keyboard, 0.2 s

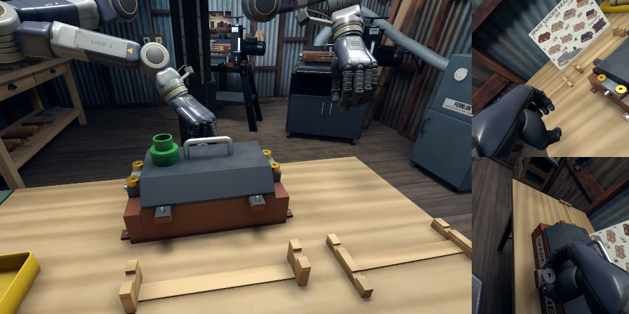R -90 293 597, -1 100 0, 90 1 -44, 22, tips 15 28 124, 24 64 125, 6 65 125, -10 42 56, -22 42 51. L 241 162 563, 0 100 -1, -4 1 100, 34, tips 15 -23 124, 21 -71 125, 4 -71 125, -12 -72 121, -28 -74 110. Base. Camera 397, 0 48 88, 100 0 0

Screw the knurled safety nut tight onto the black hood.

R> r1 e23 l1 x14 L> x1
